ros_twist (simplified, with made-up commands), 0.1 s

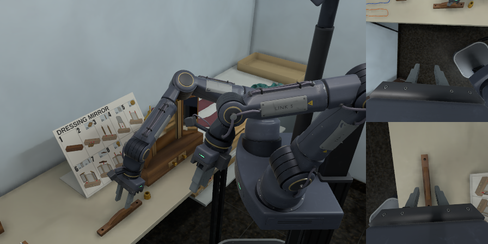R 606 97 83, 28 13 -95, 76 -64 14, 40. L 347 323 375, 32 13 -94, -58 -76 -30, 38. Base. Camera 398 975 983, -1 -84 -54, -100 1 0

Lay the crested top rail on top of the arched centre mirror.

right_twist: {linear: {x: 0.004, y: 0.007, z: -0.008}, angular: {x: 0.00, y: 0.00, z: 0.00}}
right_gripper: {position: 0.040}
left_twist: {linear: {x: 0.000, y: 0.000, z: 0.000}, angular: {x: 0.00, y: 0.00, z: 0.00}}
left_gripper: {position: 0.038}
cmd_vel: {linear: {x: 0.000, y: 0.000}, angular: {z: 0.00}}
